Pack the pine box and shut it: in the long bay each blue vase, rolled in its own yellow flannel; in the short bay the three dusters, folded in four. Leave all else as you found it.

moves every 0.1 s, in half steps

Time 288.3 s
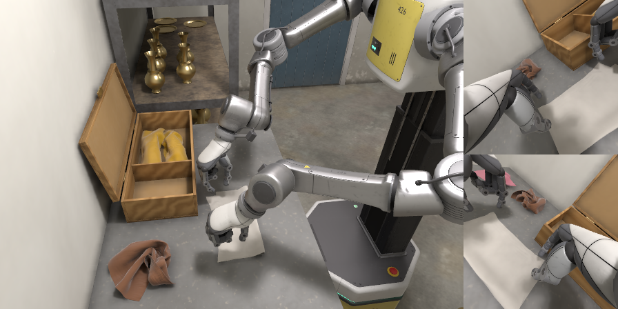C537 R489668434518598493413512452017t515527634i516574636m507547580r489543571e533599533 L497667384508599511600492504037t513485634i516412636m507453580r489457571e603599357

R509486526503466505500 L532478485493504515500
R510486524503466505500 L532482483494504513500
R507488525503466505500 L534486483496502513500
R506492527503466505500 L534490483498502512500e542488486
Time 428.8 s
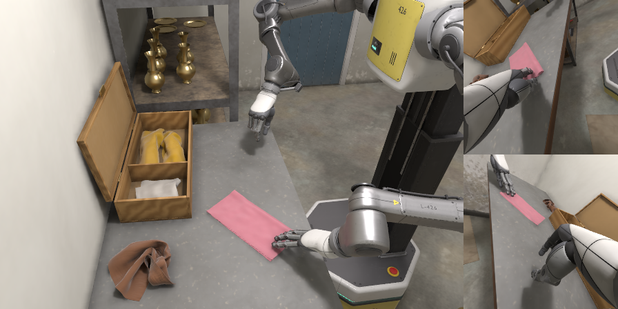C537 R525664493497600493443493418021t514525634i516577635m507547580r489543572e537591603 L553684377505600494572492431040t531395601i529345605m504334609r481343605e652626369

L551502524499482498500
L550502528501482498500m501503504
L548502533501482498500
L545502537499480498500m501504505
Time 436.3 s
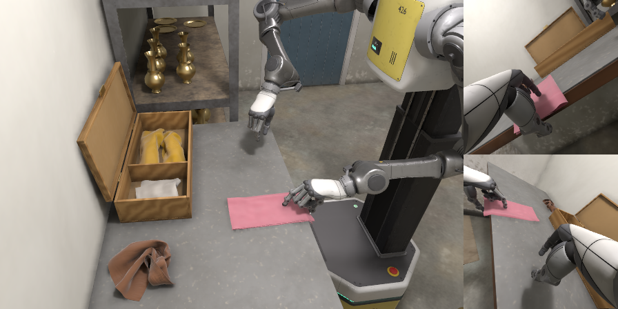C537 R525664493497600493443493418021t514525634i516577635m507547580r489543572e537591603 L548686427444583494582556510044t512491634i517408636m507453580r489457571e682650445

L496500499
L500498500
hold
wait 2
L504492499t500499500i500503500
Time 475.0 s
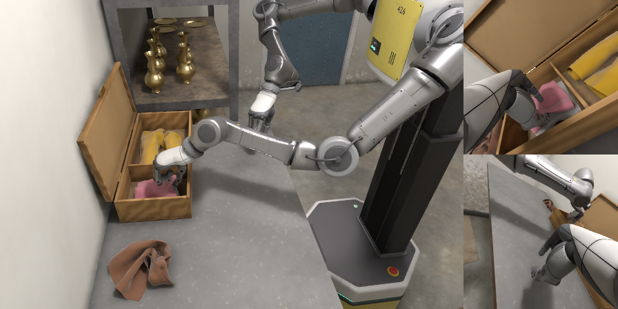C537 R525664493497600493443493418021t514525634i516577635m507547580r489543572e537591603 L450667437485599498598515510017t515472634i516426635m507453580r489456571e569632423

L504454499501498490500
L507452496500498494500e482478490
L508450494e485482487
L509452492e489486488
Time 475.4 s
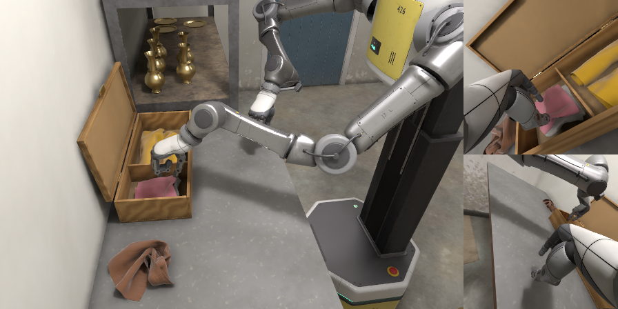C537 R525664493497600493443493418021t514525634i516577635m507547580r489543572e537591603 L451657436489599498599511511017t515472634i516426635m507453580r489456571e566629420

L509454492500498500500
L507454490
L507458490
L505466491
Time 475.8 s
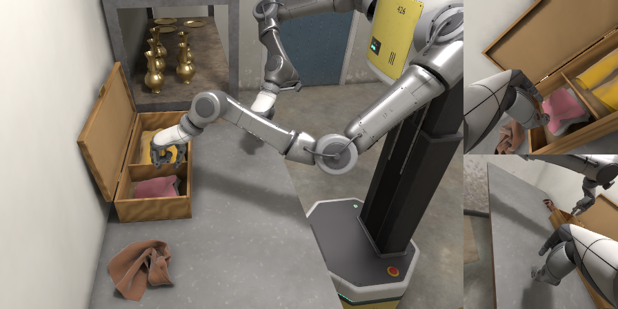C537 R525664493497600493443493418021t514525634i516577635m507547580r489543572e537591603 L452648434489599498599511512017t515472634i516426635m507453580r489456571e565627418

L504478495
L503486497
hold
hold
hold
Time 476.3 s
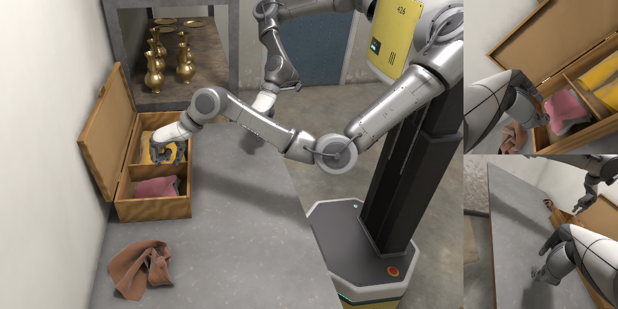C537 R525664493497600493443493418021t514525634i516577635m507547580r489543572e537591603 L452646433489599498599511512017t515472634i516426635m507453580r489456571e564626417

L507496492502496499500t501497500i500502500
L510494480502492499500t501495500i500504500
L515492463504488499500i500504500
L521490446506484500500t500500499i500501500
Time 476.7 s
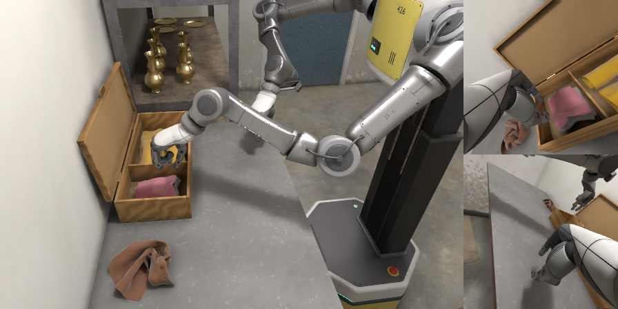C537 R525664493497600493443493418021t514525634i516577635m507547580r489543572e537591603 L454646429490600500598510517011t515468634i517429635m507453580r489456571e566627416

L525490430509480498500t500495499i500506499m500500499r500500499
L528492423511476499500t500500501i500501500m499500500r500501500
L528492421511474499500t500498500i500503499r500500499
L526494420509474497500t500491498i501509498m500500498r500500498
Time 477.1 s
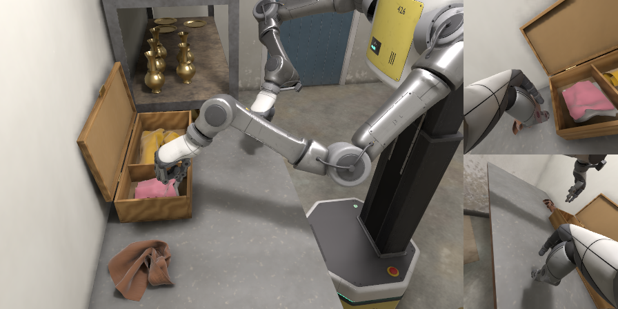C537 R525664493497600493443493418021t514525634i516577635m507547580r489543572e537591603 L459644414490599506594507534008t516467634i517432635m507453580r489457571e570629410

L524498420509476497500t500501500i500500501m500500501r500499500
L522498421509476498500i499498501m500500501r500500501
L522502419510472501500e514498475
L522508419511470503500e518502476
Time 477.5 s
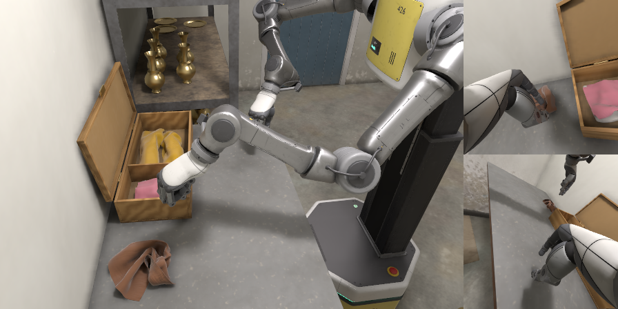C537 R525664493497600493443493418021t514525634i516577635m507547580r489543572e537591603 L465644394489599513584503554008t516467634i516432635m507453580r489457571e573629405

L524514415513470506500i500499500
L524520415513470506500
L523528417511468505500
L520534420511468505500
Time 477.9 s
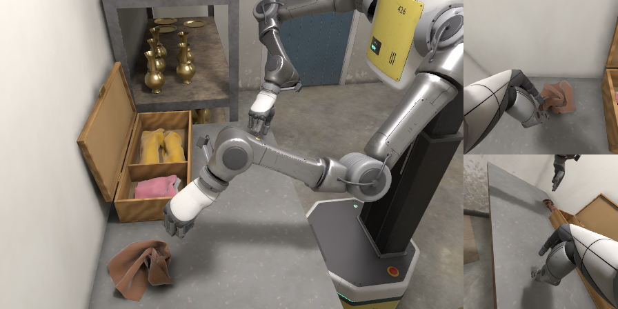C537 R525664493497600493443493418021t514525634i516577635m507547580r489543572e537591603 L469650376481596519569500572009t516467634i517432635m507453580r489457571e578631401

L516540427511470505500
L507540435510470507500
L497544447510472507500
L489550459510474509500
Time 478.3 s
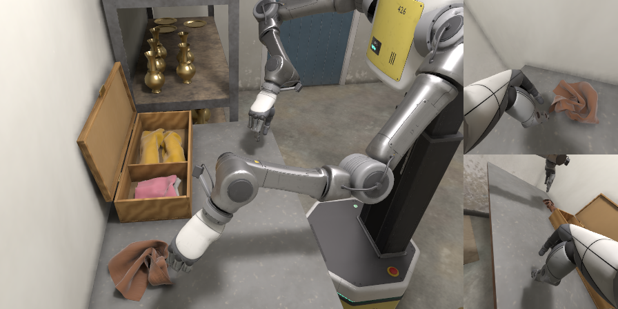C537 R525664493497600493443493418021t514525634i516577635m507547580r489543572e537591603 L469660363472593523553495585009t516467634i517432635m507453580r489457571e579632401

L480552471507478511500
L476552482504482507500
L480538492503486505500
L486524498501492504500
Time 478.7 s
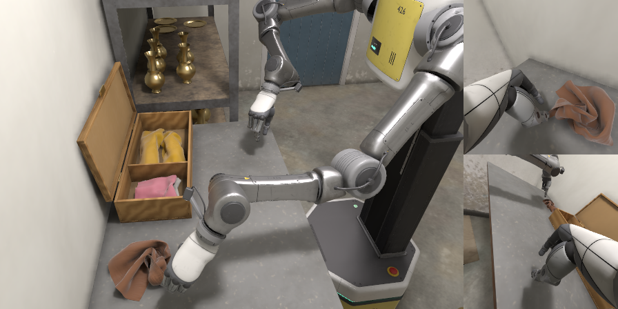C537 R525664493497600494443493418021t514525634i516577635m507547580r489543572e537591603 L464669359465591523542494590009t516468634i517432635m507453580r489457571e575630404

L494508500499496504500
hold
hold
hold
hold
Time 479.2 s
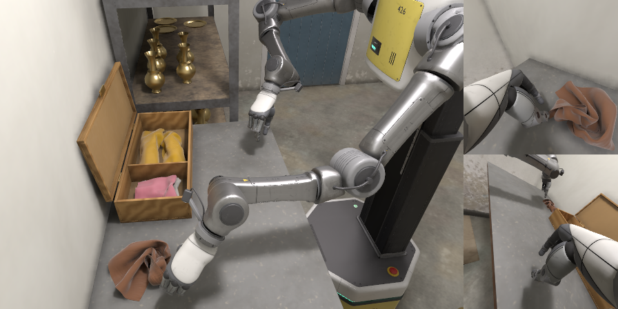C537 R525664493497600493443493418021t514525634i516577635m507547580r489543572e537591603 L463670359464591522541495591009t516468634i517432635m507453580r489457571e575630404

L501498504
hold
hold
hold
L501500502
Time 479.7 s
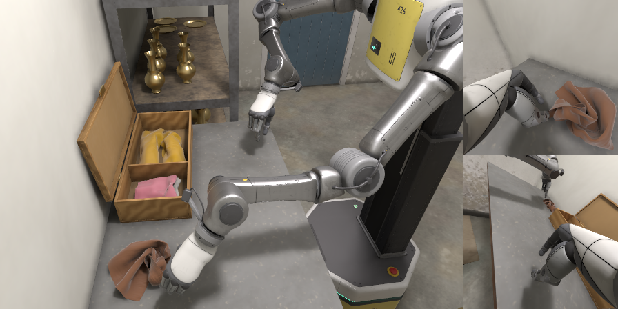C537 R525664493497600493443493418021t514525634i516577635m507547580r489543572e537591603 L463671359464591522541495591009t516468634i517432635m507453580r489457571e575630405

L503506505
L503512505
L505520506
L504522507
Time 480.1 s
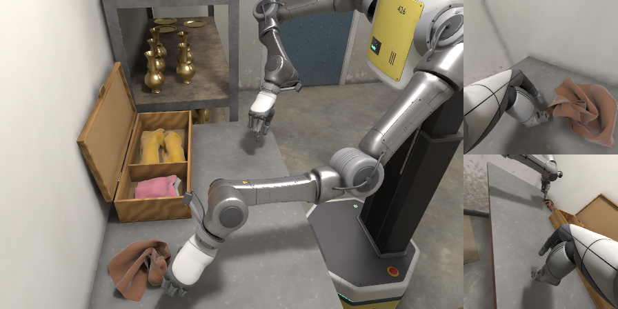C537 R525664493497600493443493418021t514525634i516577635m507547580r489543572e537591603 L464674360464591522541495591009t516468634i517432635m507453580r489457571e575631405

L502522507
L498520508
L494520506
L494514505
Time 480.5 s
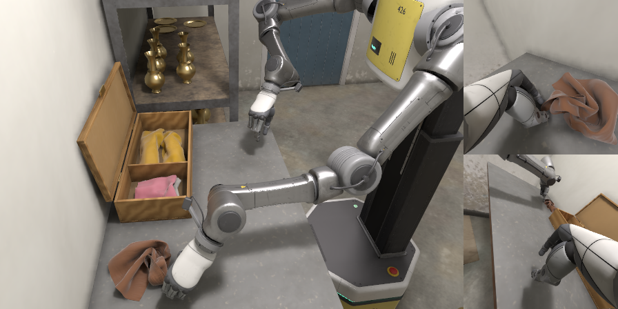C537 R525664493497600493443493418021t514525634i516577635m507547580r489543572e537591603 L462679361464591522541494591009t516468634i517432635m507453580r489457571e574631407

L497506503
L499500502
hold
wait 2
Lt501496500i500502500
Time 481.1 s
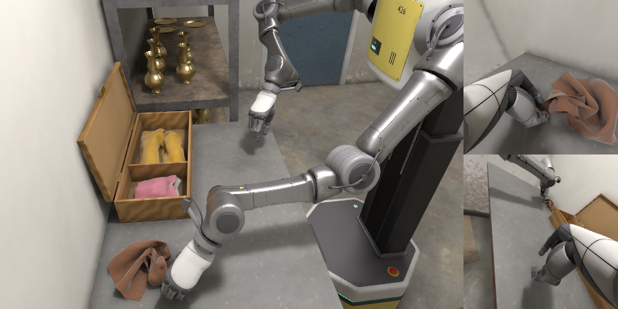C537 R525664493497600493443493418021t514525634i516577635m507547580r489543572e537591603 L462680361464591522541495591009t516467634i517432635m507453580r489457571e573630407

L501496502t501495500i500504500
Lt501495500
L501496502t501495500i501504500
L499496502t501496500i501504500
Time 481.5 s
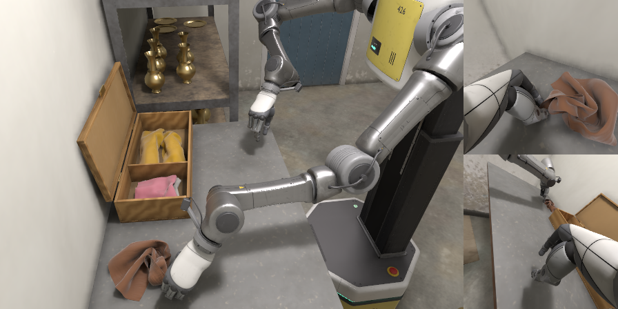C537 R525664493497600493443493418021t514525634i516577635m507547580r489543572e537591603 L462680361464591522541495591001t516462634i517436635m507453580r489457571e573630407

L499496504t501496500i501504500
Lt501496500i500504500
Lt501496500i500504500
Lt501496500i500504500
